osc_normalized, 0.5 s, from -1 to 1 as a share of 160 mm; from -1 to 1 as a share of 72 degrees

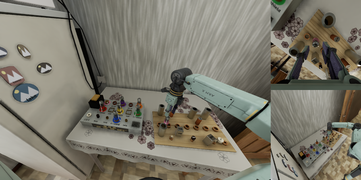R 668 -5 132, 0 0 -100, 88 -48 0, 41. Base. Head 24 35. Camera 236 35 566, 75 33 -58, 40 -91 0

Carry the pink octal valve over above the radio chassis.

[0.002, -0.009, -0.052, 0.002, 0.001, -0.046, 0.32, 0.000, 0.000, 0.000, 0.000, 0.000]
